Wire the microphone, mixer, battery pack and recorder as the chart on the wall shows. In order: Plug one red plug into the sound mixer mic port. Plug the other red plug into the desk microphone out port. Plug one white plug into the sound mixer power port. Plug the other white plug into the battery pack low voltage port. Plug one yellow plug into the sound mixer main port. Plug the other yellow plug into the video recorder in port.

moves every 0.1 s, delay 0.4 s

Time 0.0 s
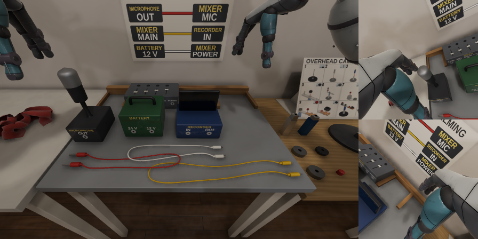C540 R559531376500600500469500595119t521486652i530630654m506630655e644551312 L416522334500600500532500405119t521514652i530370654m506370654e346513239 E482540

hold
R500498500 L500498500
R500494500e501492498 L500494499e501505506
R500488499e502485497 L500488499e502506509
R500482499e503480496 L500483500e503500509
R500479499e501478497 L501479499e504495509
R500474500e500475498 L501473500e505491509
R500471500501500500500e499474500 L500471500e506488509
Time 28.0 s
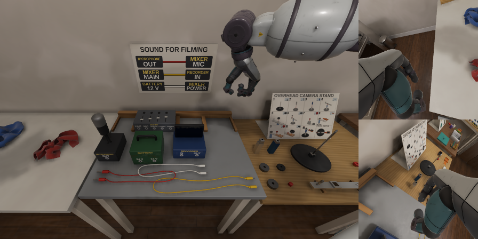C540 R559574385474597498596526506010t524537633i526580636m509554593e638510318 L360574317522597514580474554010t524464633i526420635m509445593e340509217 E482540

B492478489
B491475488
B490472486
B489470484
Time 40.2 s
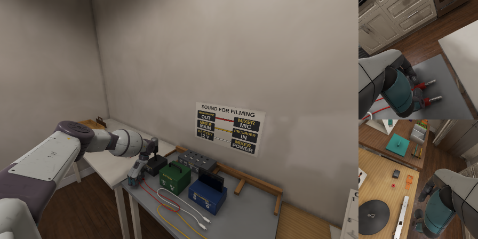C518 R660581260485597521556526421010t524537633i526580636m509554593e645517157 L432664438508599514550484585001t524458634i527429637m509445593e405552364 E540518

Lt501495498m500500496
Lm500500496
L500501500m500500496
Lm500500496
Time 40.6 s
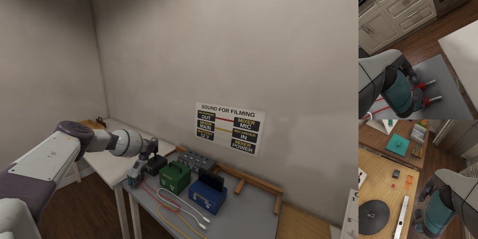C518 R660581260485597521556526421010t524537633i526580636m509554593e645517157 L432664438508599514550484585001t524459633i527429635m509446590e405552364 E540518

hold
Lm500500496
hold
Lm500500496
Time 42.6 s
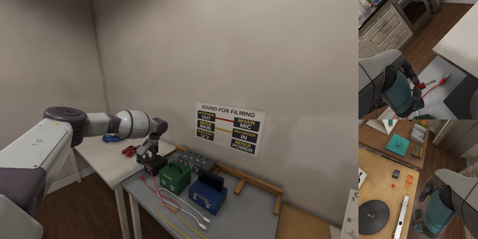C518 R660581260485597521556526421010t524537633i526580636m509554593e645517158 L453624440516599505586484549000t523458634i527430636m509445579e405537364 E540518

L540493533503519500500e543494511
L539501534504519500500e542497509
L537511531503519500500e540503507
L534519525503519499500
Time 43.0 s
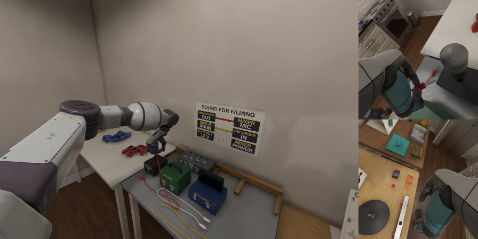C518 R660581260485597521556526421010t524537633i526580636m509554593e645517158 L468614450515599500596485523000t523458634i527430636m509445578e419533369 E540518

L530529517502519499500
L526536511501520499500
L523543505500520499500
L521548501500519499500
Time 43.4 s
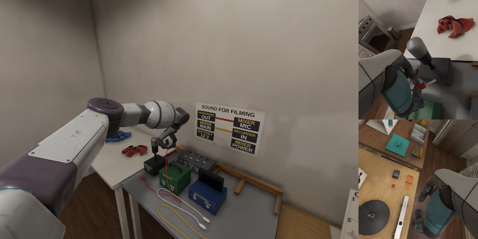C518 R660581260485597521556526421010t524537633i526580636m509554593e644517158 L484618462516599498599484495000t523458634i527430636m509445578e437534372 E540518

L519551498500518499500
L517550497500517499500
L513545497499514499500
L509539497499510499500
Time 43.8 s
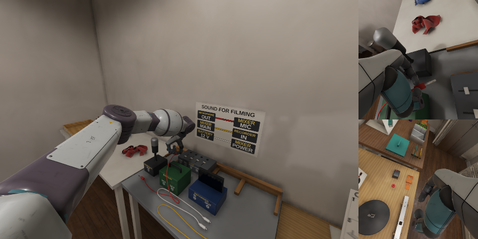C518 R660581260485597521556526421010t524537633i526580636m509554593e645517158 L494634465515599493593484467000t523458634i527430636m509445578e444542373 E540518

L505531498500505499500e506510499
L501523498501502500500e504507500
L499512499
L499505499
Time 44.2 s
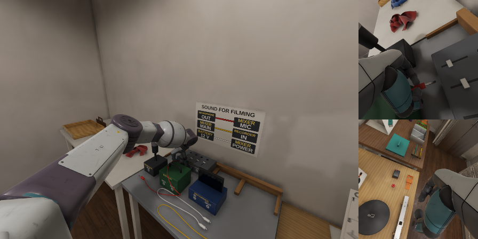C518 R660581260485597521556526421010t524537633i526580636m509554593e645517158 L500653464513598488584482449000t524458633i527430636m509445578e449551374 E540518

hold
hold
hold
hold
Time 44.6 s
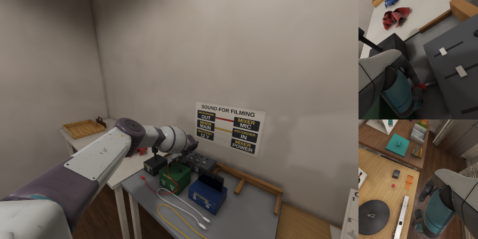C518 R660581260485597521556526421010t524537633i526580636m509554593e645517157 L500658463513598488583483447000t524457633i527430636m509445578e450552373 E540518

hold
L500505501
L501509501
L501511501
L502510501
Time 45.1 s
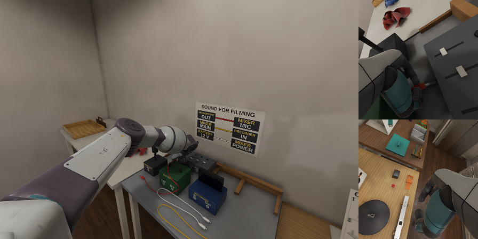C518 R660581260485597521556526421010t524537633i526580636m509554593e645517157 L500658463513598488583483447000t524457633i527430636m509445578e450553373 E540518

L501510501
L501509500
hold
hold
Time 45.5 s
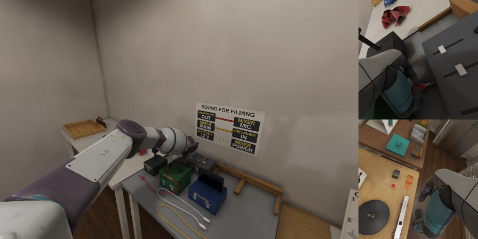C518 R660581260485597521556526421010t524537633i526580636m509554593e645517158 L500661464513598488583483448000t524457633i527430636m509445578e451555373 E540518

L500499501
L500495501
L500492500
L500490500
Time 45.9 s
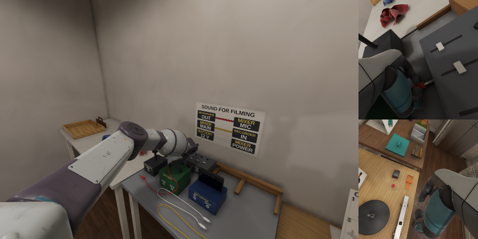C518 R660581260485597521556526421010t524537633i526580636m509554593e645517158 L500663464513598489583483447000t524457633i527430636m509445578e452556373 E540518

L500489500
L500490500
L500494500
hold
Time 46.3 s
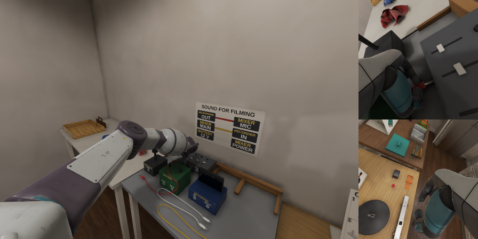C518 R660581260485597521556526421010t524537633i526580636m509554593e645517157 L500661463513598489583483447000t524457633i527430636m509445578e451554373 E540518

hold
L500500501500501497500
L499500501501501494500
L497500500502501493500
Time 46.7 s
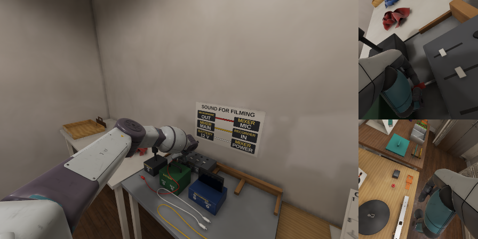C518 R660581260485597521556526421010t524537633i526580636m509554593e645517158 L500658464513598489583483447000t524457633i527430636m509445578e450553374 E540518

L498500500502502493500
L498500500502502493500
L498500501501502493500
L498501500501502493500
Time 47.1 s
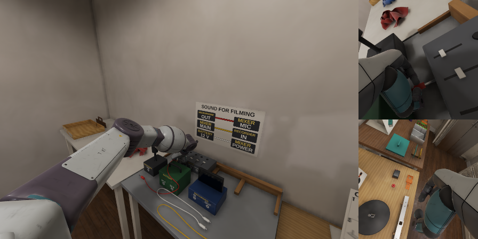C518 R660581260485597521556526421010t524537633i526580636m509554593e644517157 L500658464518598489582479446000t524457633i527430636m509445578e445552373 E540518

L499501500501502492500
L499501500501502492500
L498500501501502493500
L499500501501501496500
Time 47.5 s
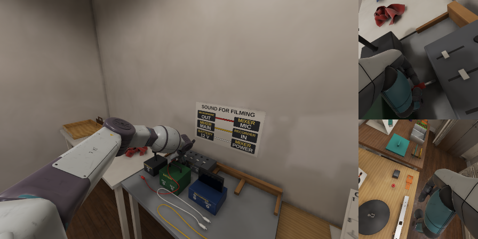C518 R660581260485597521556526421010t524537633i526580636m509554593e645517157 L500658464527596491578473443000t524457633i527430636m509445578e438552373 E540518

hold
L501500500
hold
hold
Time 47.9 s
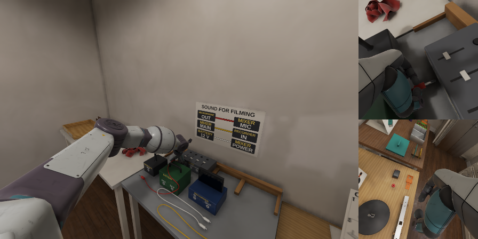C518 R660581260485597521556526421010t524537633i526580636m509554593e645517157 L500658464536593492573466441000t524457633i527430636m509445578e432552372 E540518

L501500501500499500500
L502499502
L503500502500499500500
L502500502
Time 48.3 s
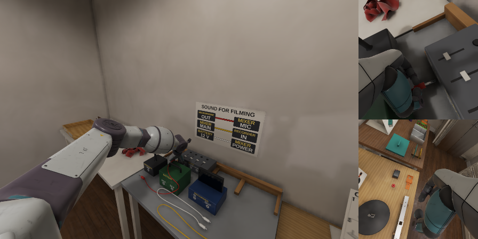C518 R660581260485597521556526421010t524537633i526580636m509554593e644517157 L500658464536593492573466441000t524457633i527430636m509445578e432552372 E540518

L502500502
L502500502
L502501502
L501501502
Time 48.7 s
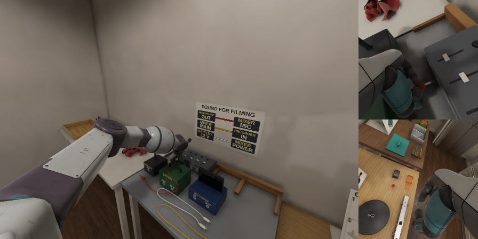C518 R660581260485597521556526421010t524537633i526580636m509554593e645517157 L501658465537593492574466442000t524457633i527430636m509445578e433552372 E540518

L501500502500499500500
L502501502
L502501502
L502502502
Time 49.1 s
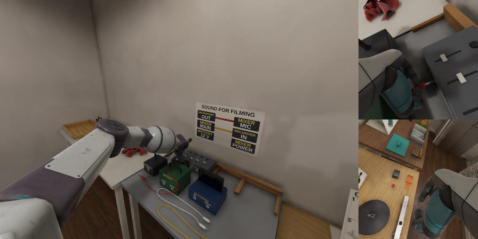C518 R660581260485597521556526421010t524537633i526580636m509554593e645517157 L501658466536593492574466442000t524457633i527430636m509445578e435553372 E540518

hold
hold
hold
L502501503t503480490i504519488
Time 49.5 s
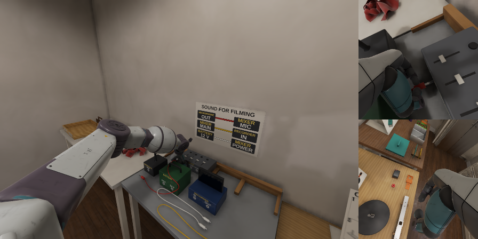C518 R660581260485597521556526421010t524537633i526580636m509554593e645517158 L502658467537593493574466442000t524457633i527430636m509445578e436553373 E540518

L503501504t503479489i504520487
L504501505
L505501505
L506501506
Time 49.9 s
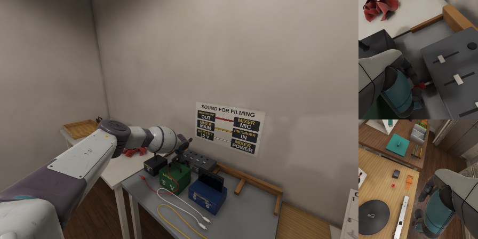C518 R660581260485597521556526421010t524537633i526580636m509554593e645517158 L502658467537593493574466442000t524457633i527430636m509445578e437554373 E540518

L506502506
L506502506
L506501507500499500500
L507501507
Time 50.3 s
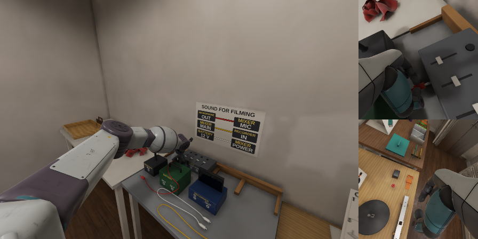C518 R660581260485597521556526421010t524537633i526580636m509554593e645517158 L504658469537593493574466442000t524457633i527430636m509445578e440555373 E540518

L508501508
L508501509
L508501509
hold
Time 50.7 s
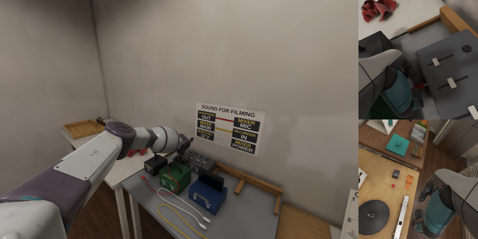C518 R660581260485597521556526421010t524537633i526580636m509554593e645517158 L505658471536593493575466443000t521457633i527430637m509445578e443556374 E540518

L506501507
hold
L504501503
L503501502
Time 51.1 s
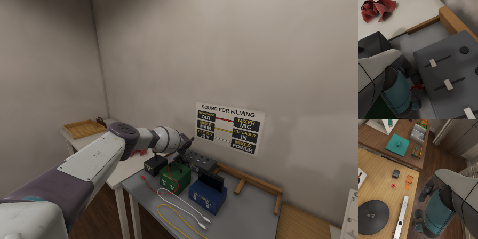C518 R660581260485597521556526421010t524537633i526580636m509554593e645517158 L506658472536593493575466443000t518456633i527430637m509445578e445557374 E540518

hold
L501501500
L499501498
L497501497
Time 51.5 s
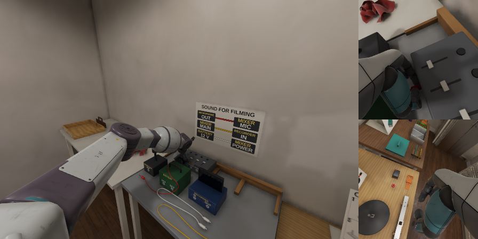C518 R660581260485597521556526421010t524537633i526580636m509554593e645517158 L507658473537593493575466443000t519456633i528430637m509445578e446557373 E540518

L496501496499501500500
L497501496
L498501497500501500500
hold
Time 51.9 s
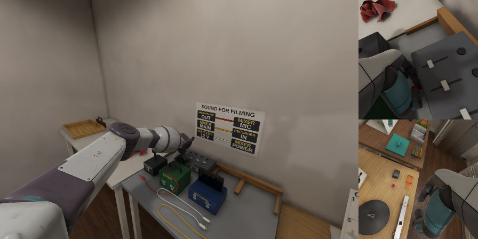C518 R660581260485597521556526421010t524537633i526580636m509554593e645517157 L506658472537593493575466443000t520457633i528430637m509445578e444556373 E540518

hold
L500501500
L502501502t504480489
L503501504
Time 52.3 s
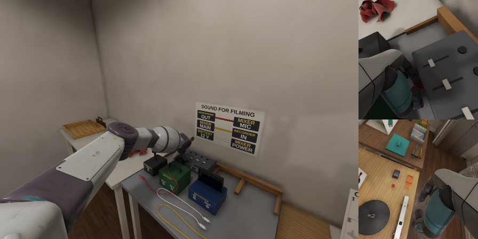C518 R660581260485597521556526421010t524537633i526580636m509554593e645517157 L506658471537593493574466443000t522457633i528430636m509445578e443556373 E540518

L504500505
L504501505
L503501504
hold
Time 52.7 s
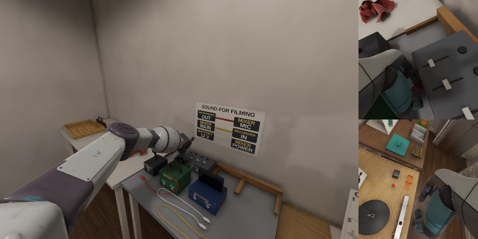C518 R660581260485597521556526421010t524537633i526580636m509554593e645517158 L506658472537593492574466443000t521457633i528430636m509445578e445557373 E540518

hold
L501500502t504485493i503516491
L500500502t501495498i501506497
Lt500501500i501500500
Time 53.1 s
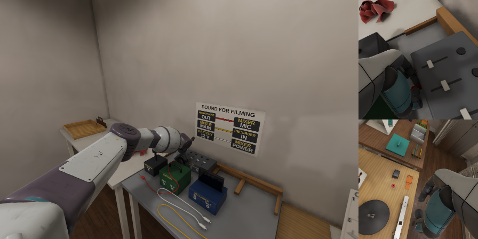C518 R660581260485597521556526421010t524537633i526580636m509554593e645517158 L507658473537593493575466443000t520457633i528430636m509445578e446557373 E540518

Li500499500
Lt501501500
Lt501501500i500499500
Lt501503500i500497500
Lt502507501i500491499m500501504
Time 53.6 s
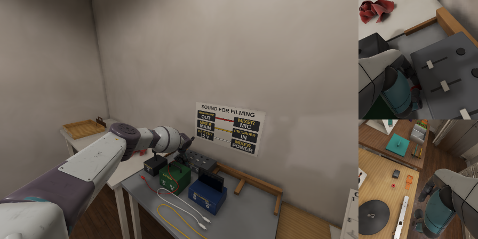C518 R660581260485597521556526421010t524537633i526580636m509554593e645517158 L507658473537593493575466443001t519458633i528430637m509445578e445557373 E540518

Lt503510500i499488498m500500507
Lt503507500i499492499m500500507
Lt502501500i499497500m500500508
Lt501497500i499501500m500500507
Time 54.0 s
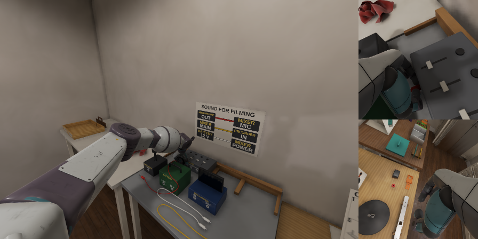C518 R660581260485597521556526421010t524537633i526580636m509554593e645517157 L507658473537593493574466443004t520460633i527427637m509445578e445557373 E540518

Lm500501506
hold
hold
L495491499m500500501e494490500
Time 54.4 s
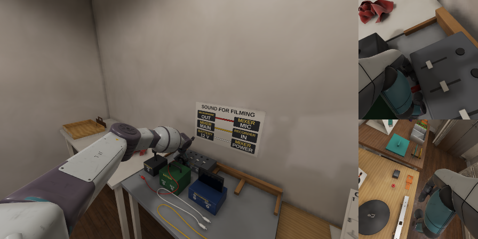C518 R660581260485597521556526421010t524537633i526580636m509554593e645517157 L507658473537593492574466443015t524467633i526418635m509445588e445557373 E540518

L490481497
L487469493500500501500
L487465487
L491458482500500502500
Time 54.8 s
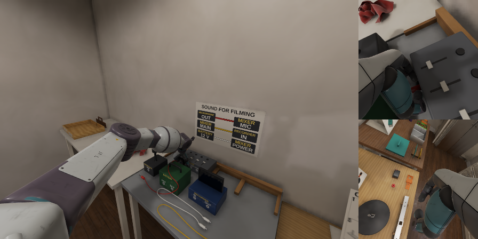C518 R660581260485597521556526421010t524537633i526580636m509554593e645517157 L507658473537593492574466443012t524465633i526419635m509446592e445556373 E540518

L497455476500500503500
L502455471500501504500
L503457467499501504500
L502462463499501505500e481476494
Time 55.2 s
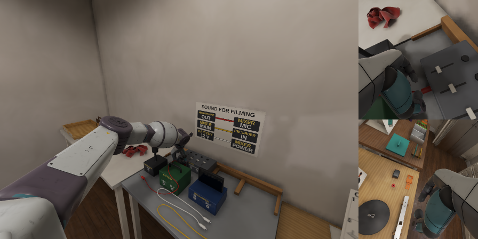C518 R660581260485597521556526421010t524537633i526580636m509554593e645517158 L502646469536593493575467443012t524465633i526419635m509446593e433546372 E540518

L501468459498502505500
L498479454498503506500
L495491450497503507500
L493498450497503507500
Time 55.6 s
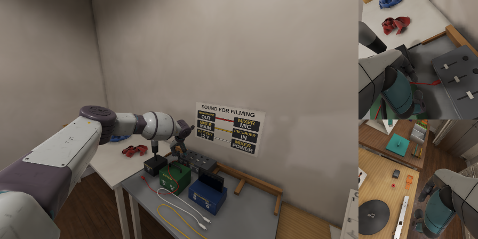C518 R660581260485597521556526421010t524537633i526580636m509554593e645517158 L502627456531595494576472442012t524465633i526419635m509446593e422536370 E540518

L494501453497502507500
L495506460499501507500e495497498
L497510468499501507500e501497500
L498514482
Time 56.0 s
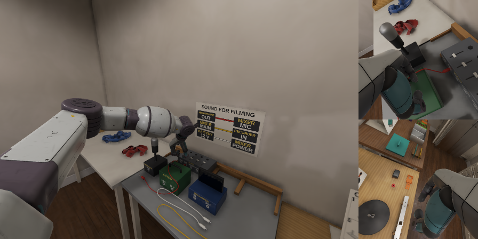C518 R660581260485597521556526421010t524537633i526580636m509554593e645517158 L500620437522597492576477439012t524465633i526419635m509446593e414532367 E540518

L500517494
L500519499
L499517500
L499516500
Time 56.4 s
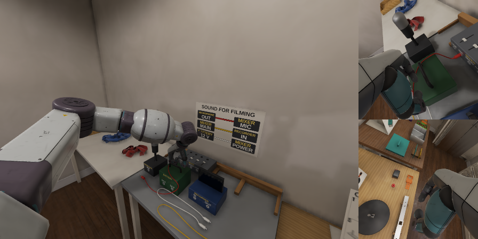C518 R660581260485597521556526421010t524537633i526580636m509554593e645517158 L498623421513599491577484438012t524465633i526419635m509446593e412531366 E540518

L499515500
L499515499
L498514500
L493509504
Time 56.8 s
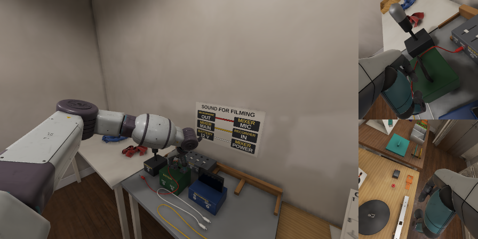C518 R660581260485597521556526421010t524537633i526580636m509554593e645517157 L497630420512599490577484438012t524465633i526419635m509446593e413534367 E540518

L486504508e489509497
L482501509e483511495
L481500509e485506495
L482500509
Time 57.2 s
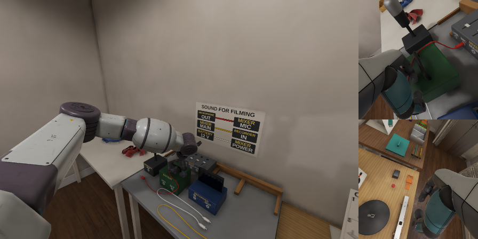C518 R660581260485597521556526421010t524537633i526580636m509554593e645517157 L497636420512599490577484438012t524465633i526419635m509446593e413536367 E540518

L483499509
L483501509
L483500509
L481500508
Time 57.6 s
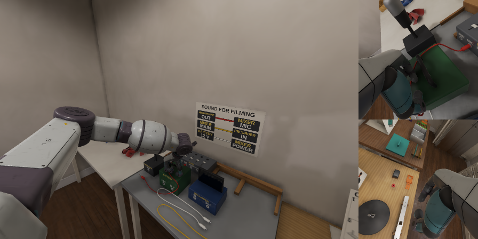C518 R660581260485597521556526421010t524537633i526580636m509554593e645517157 L489637424513599490577484438012t524465633i526419635m509446593e407539365 E540518

L481500507
L480500506i500499501
L480500506i500498501
L481500506
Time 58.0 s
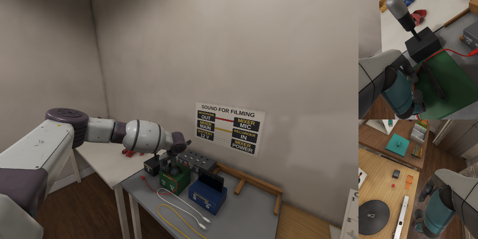C518 R660581260485597521556526421010t524537633i526580636m509554593e645517158 L482637428513599490577484438012t524465633i526420635m509446593e402540363 E540518

L480501505
L481501500
L481501495i500501500
L481501492
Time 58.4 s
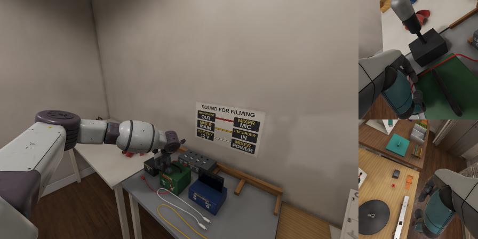C518 R660581260485597521556526421010t524537633i526580636m509554593e645517158 L474636431513599490577484438012t524465633i526419635m509446593e396541360 E540518

L482502492
L487507494
L492512497
L495515498e500500500
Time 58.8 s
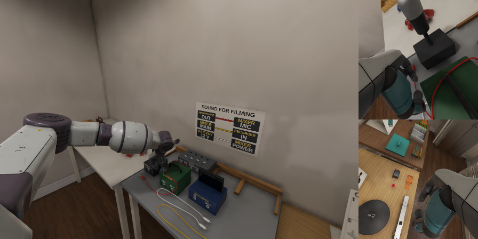C518 R660581260485597521556526421010t524537633i526580636m509554593e645517157 L466637430513599490577484438012t524465633i526418636m509446593e389543356 E540518

L496514499
L497507499
L498503499
hold
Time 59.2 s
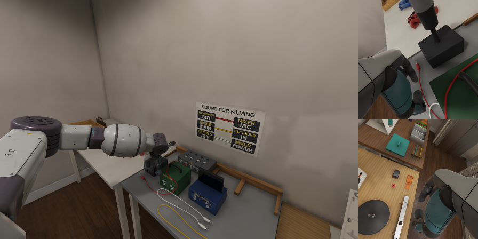C518 R660581260485597521556526421010t524537633i526580636m509554593e645517158 L461640428513599490577484438012t524465633i526419636m509446593e387544355 E540518

hold
L501490498
L502479495
L505467491
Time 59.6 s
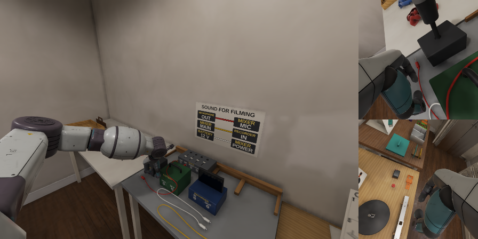C518 R660581260485597521556526421010t524537633i526580636m509554593e645517158 L460643427513599490577484438012t524465633i526419636m509446593e386544355 E540518

L509462488
L517458484500499499500
L524459480499499498500
L529461478498499497500e507488504
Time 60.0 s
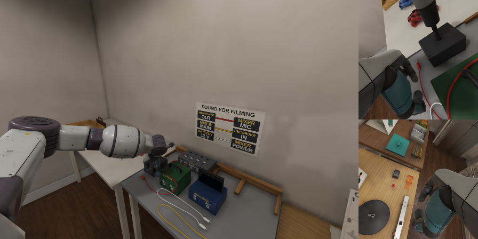C518 R660581260485597521556526421010t524537633i526580636m509554593e645517157 L460638426513599490577484438012t524465633i526419636m509446593e384543353 E540518

L531462478498498497500
L532462477498497498500
L531462477498496498500
L531462477498495498500
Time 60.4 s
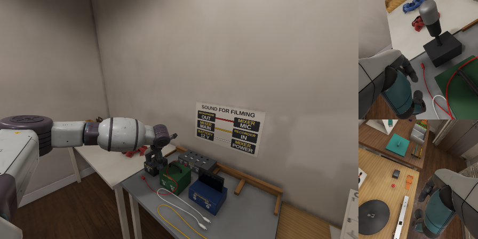C518 R660581260485597521556526421010t524537633i526580636m509554593e645517158 L468620419515598490577482439012t524465633i526419636m509446593e384540353 E540518

L531462476498493498500e520482510
L530464476497493499500e522480510
Re500502500 L528465477497493499500e522481510
L524471479497493499500e521485508
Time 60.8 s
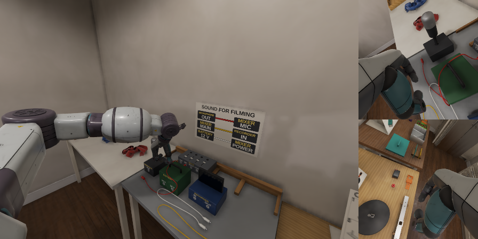C518 R660582260485597521556526421010t524537633i526580636m509554593e645517158 L481604410519598490580478443012t524465633i526419636m509446593e389535356 E540518

L520475482498493500500e517486506
L516477486498495500500
L511485489498497500500
L506492495
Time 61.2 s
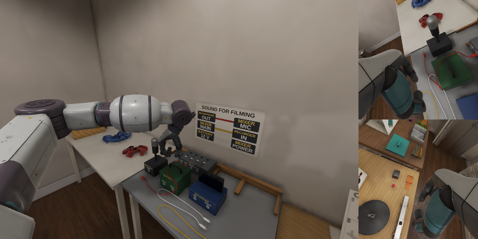C518 R660582260485597521556526421010t524537633i526580636m509554593e645518158 L493590400522597490584475452012t524465633i526419636m509446593e397528359 E540518

L502498499499499500500
hold
hold
hold
